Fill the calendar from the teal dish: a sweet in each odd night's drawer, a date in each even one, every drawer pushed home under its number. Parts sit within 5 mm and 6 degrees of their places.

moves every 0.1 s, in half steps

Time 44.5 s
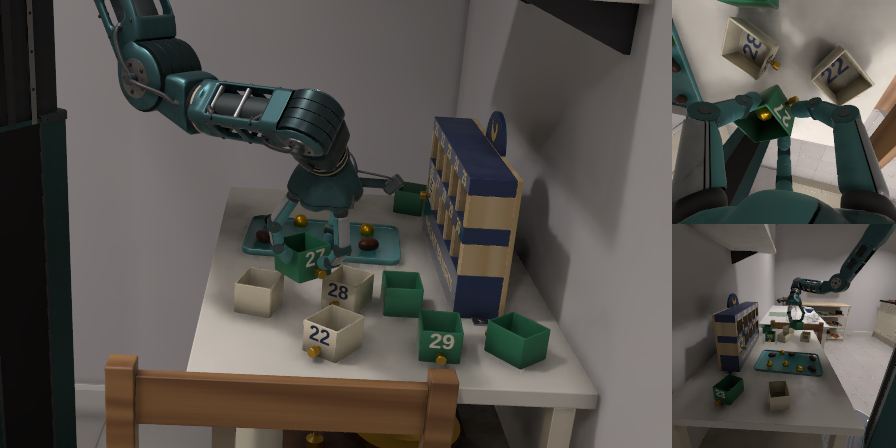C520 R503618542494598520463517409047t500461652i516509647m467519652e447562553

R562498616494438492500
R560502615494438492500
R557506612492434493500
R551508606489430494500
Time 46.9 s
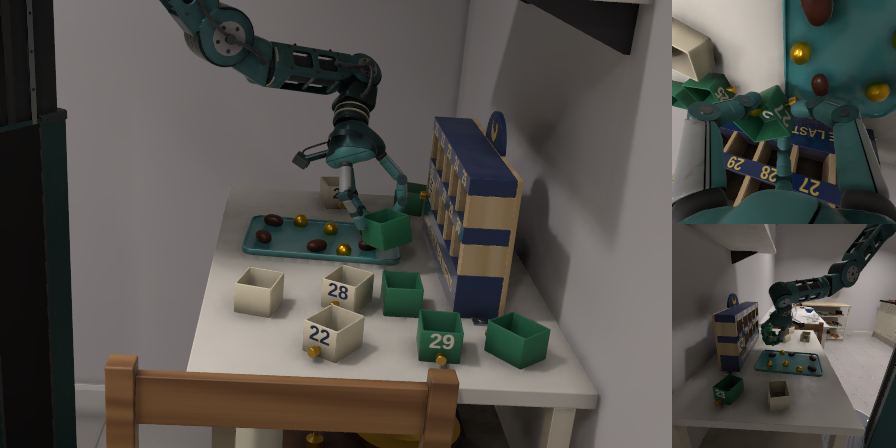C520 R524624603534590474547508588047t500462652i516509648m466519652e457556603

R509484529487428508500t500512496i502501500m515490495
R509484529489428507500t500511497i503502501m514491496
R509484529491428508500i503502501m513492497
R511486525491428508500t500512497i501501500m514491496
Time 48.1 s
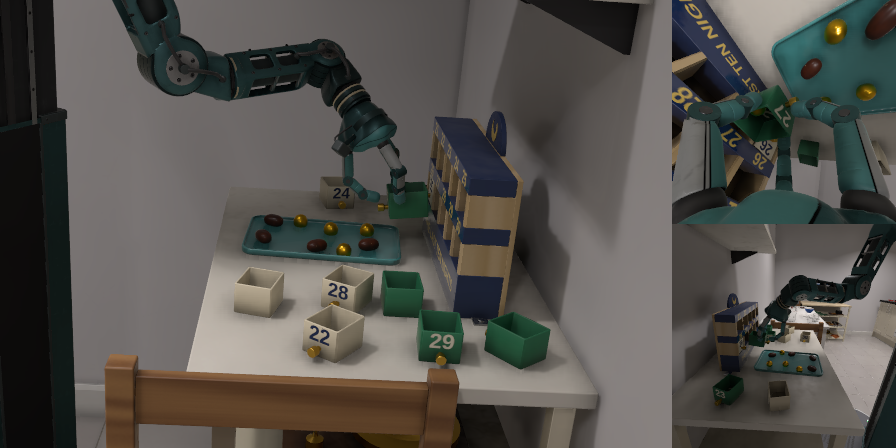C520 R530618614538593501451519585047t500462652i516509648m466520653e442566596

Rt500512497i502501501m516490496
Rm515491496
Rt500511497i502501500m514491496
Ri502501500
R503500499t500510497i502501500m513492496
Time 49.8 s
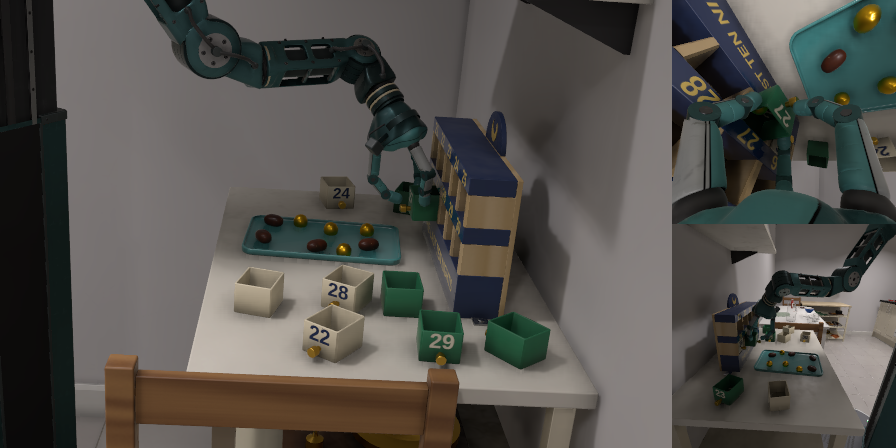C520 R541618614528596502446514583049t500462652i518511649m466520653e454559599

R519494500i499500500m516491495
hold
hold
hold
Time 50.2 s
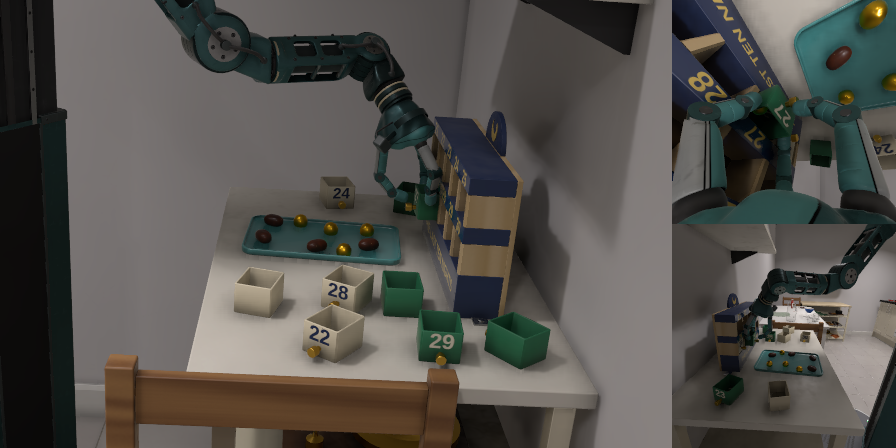C520 R542617614527596502446513583049t500462652i518510649m466520653e458557600

Rt500509498m512493497
Rt500503499m504498499
Rt500499500i501500500m499500500
R500500500t500499500i502501500
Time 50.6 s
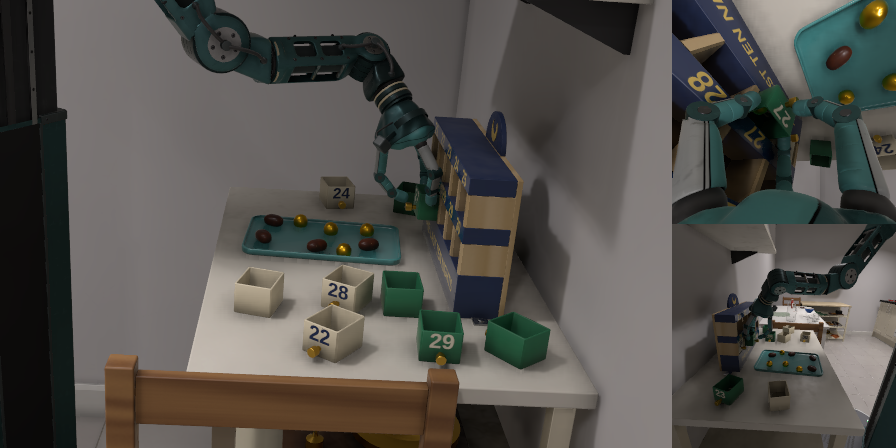C520 R542617614527596502446513583051t500460652i518510649m465520653e458557600

Rt500499500m499501500
Rt500498500i503502500m498501500
Rt500495500i508504501m495503500
Rt500493500i516509503m494503500
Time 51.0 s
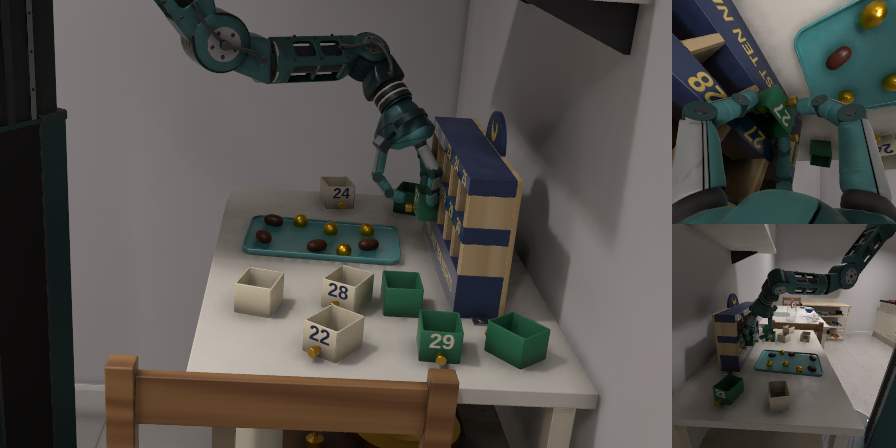C520 R542617614527596502446513583061t500456652i524514649m461522653e458557600

Rt500496500i516509503m497502500
Rt500499500i512507502m500500499
R494500500t500501500m501499500
R466500499i503502501
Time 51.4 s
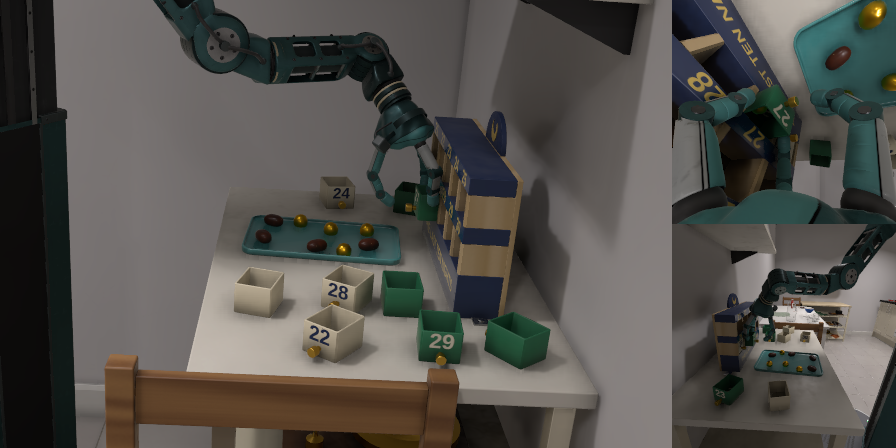C520 R541617614527596502446513583074t500454653i538522652m460523652e457557600

R439504494499502502500t500501500
R431524479499514502500
R445540462499526502500
R472538459500522500500
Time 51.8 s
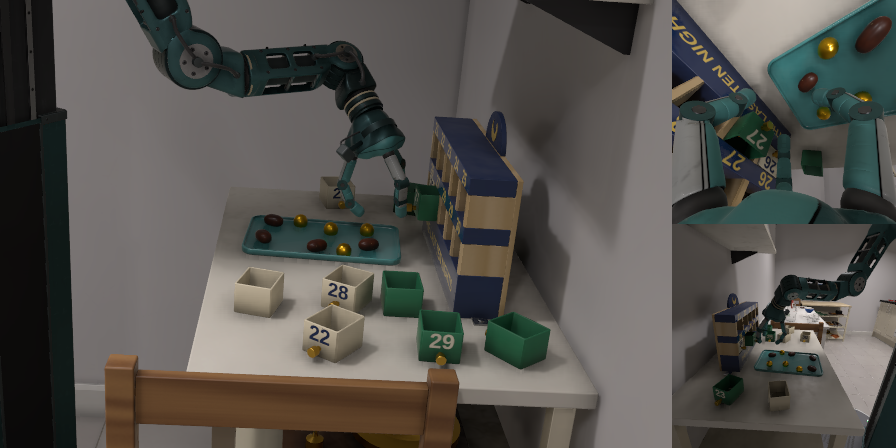C520 R529623609526597499456513589074t500454653i539523653m460523653e448563597

R498524461
R515510475
R522502491
R532498500
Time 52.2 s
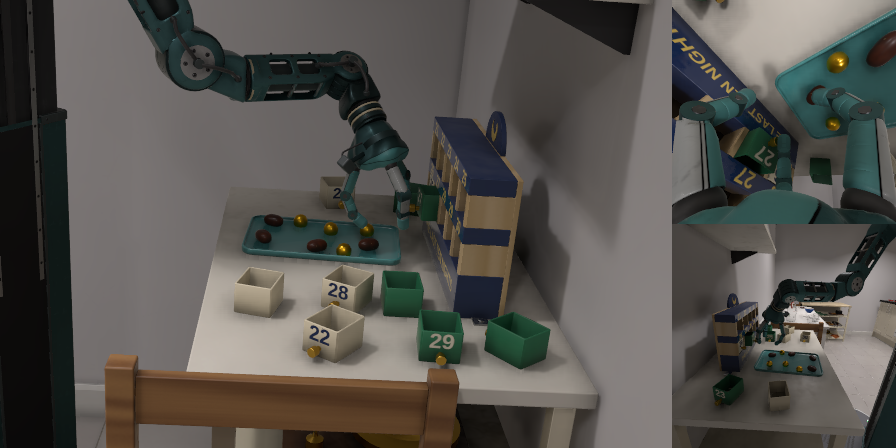C520 R532625605526597499458513590074t500454653i539523653m460523653e449563595

R539496503
R535498501
R525500502
R513500500
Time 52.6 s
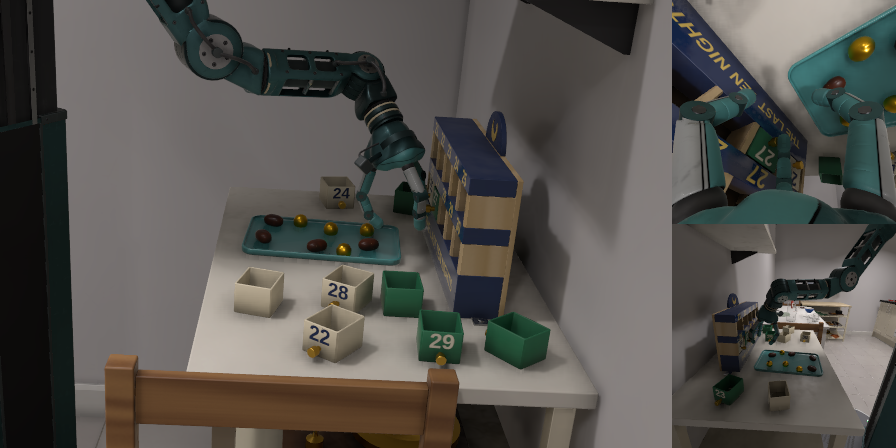C520 R538625605526597498458513590074t500454653i539523653m460523653e455559597

R502498501
R490498499
R481500500
R481500500
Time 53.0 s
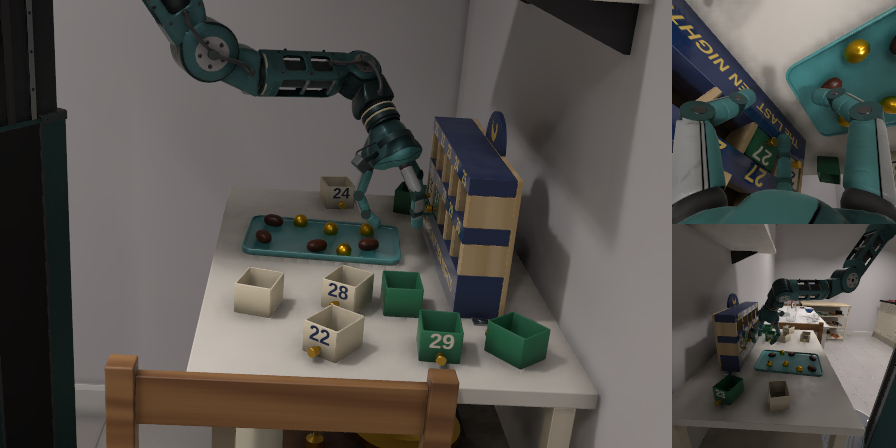C520 R536624605526597498458513590074t500454653i539523653m461523653e454560596

R487500500
R494500500
hold
hold
hold
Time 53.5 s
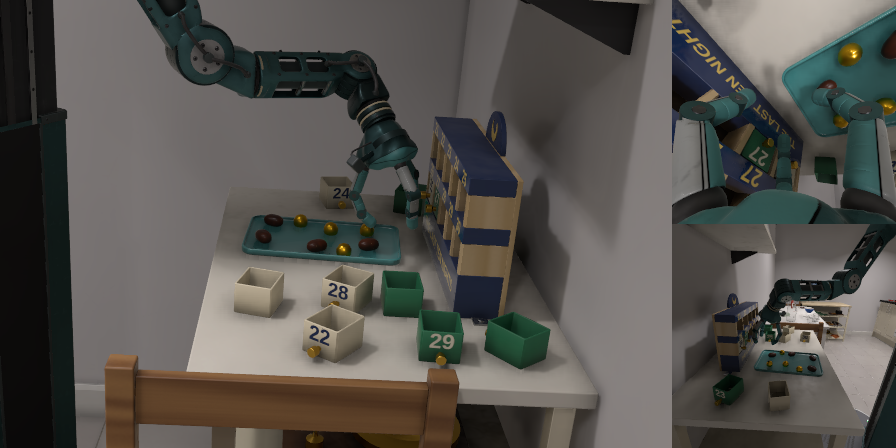C520 R535624605526597498458513590074t500454653i539523653m461523653e452561596

R492502506500500506500t500506500i495497500m505497500
R481506513502500513500t500511500i490494500m510494500
R473510518502500520500t500512500i489494500m511494500
R468512521501500523500t500512500i489494500m511494500
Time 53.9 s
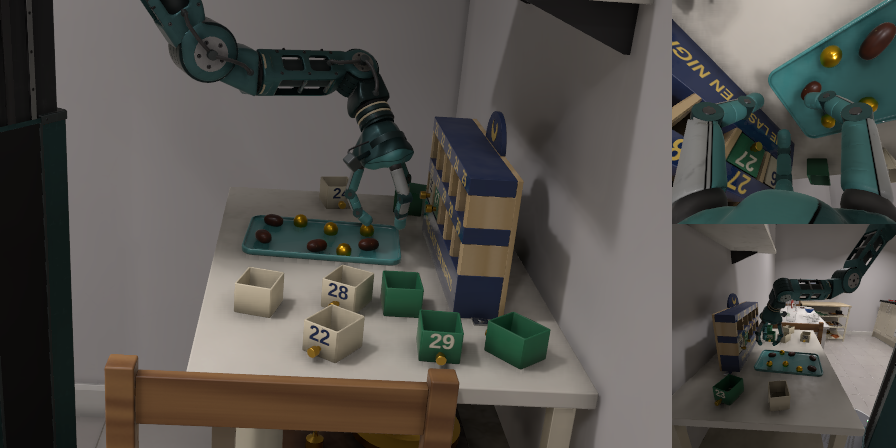C520 R530626608516599499457508590052t500466653i530517653m470517653e453560597

R467512523500500525500t500503499i496498499m504498499
R470514519501500523500t500508498i490494497m510494497
R480510514502500518500t500501500i499500500m501499500
R487508508502500513500t500505499i495497498m506497498
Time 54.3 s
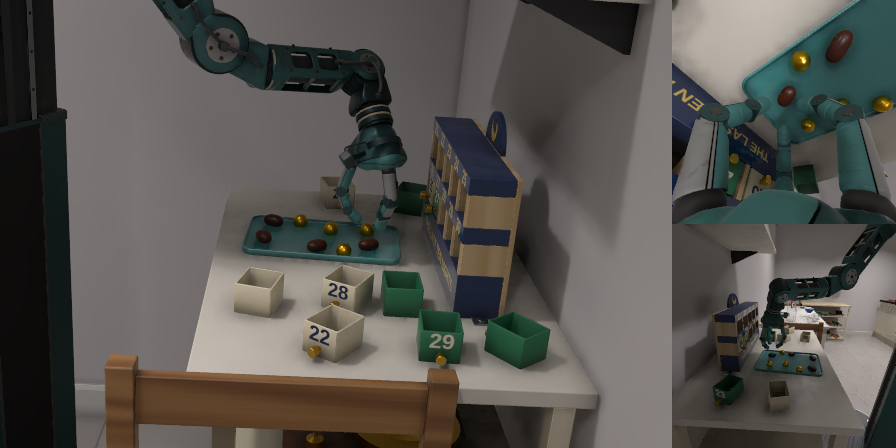C520 R525628612502600500456501590037t500472652i523513652m477513652e457557600

R494504504t500499501i501501501m499501501
Rt500502499i497498499m503498499
Rt500507498i491495497m509495497
Rt500501500i499500500m501500500
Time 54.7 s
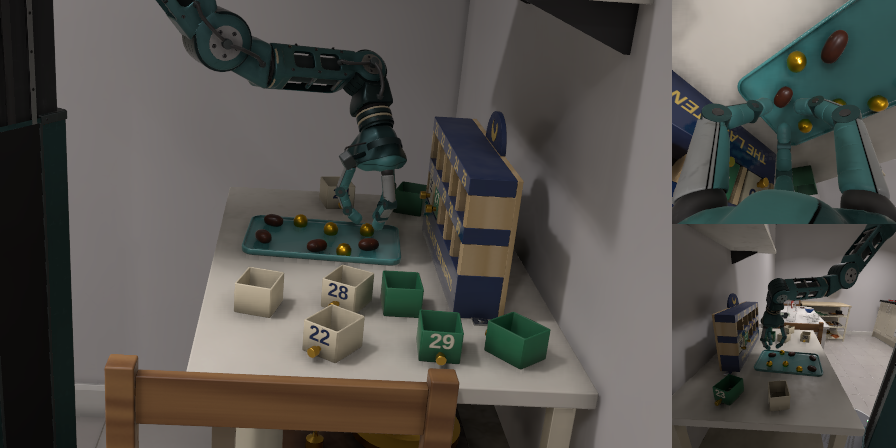C520 R524629612500600500456500590025t500477650i518510650m483510650e458556600

Rt500497502i504503502m496503502
hold
hold
R497520501500506500500
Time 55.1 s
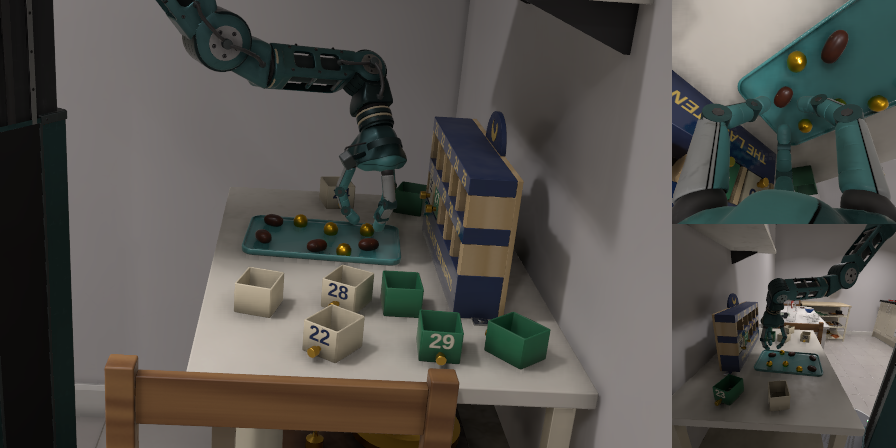C520 R524629612500600500456500590037t500473653i523513652m477513652e458556600

R496538501500512500500
R496544501
R500538500500504500500t500503500i498499500m502499500
R500528500t500506500i496498500m504498500
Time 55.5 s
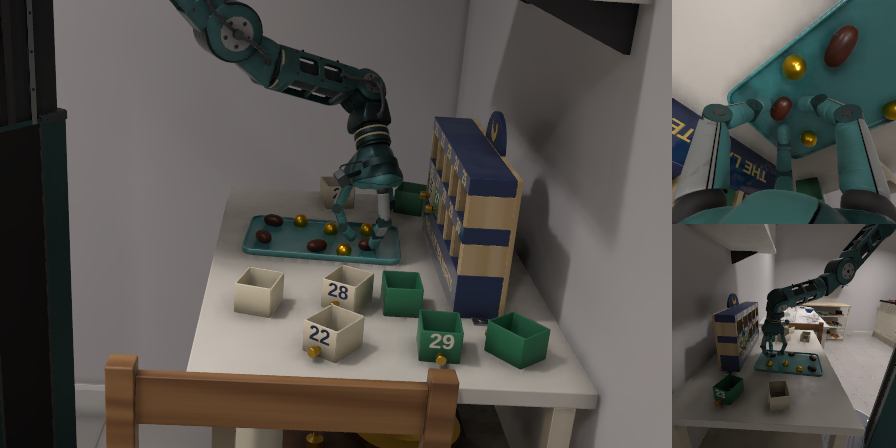C520 R524638612500600500461500592035t500474653i522513652m478513652e462553602

R500518500
Rt500506500i496498500m504498500
Rt500506500i496498500m504498500
Rt500500499i496498500m499500500
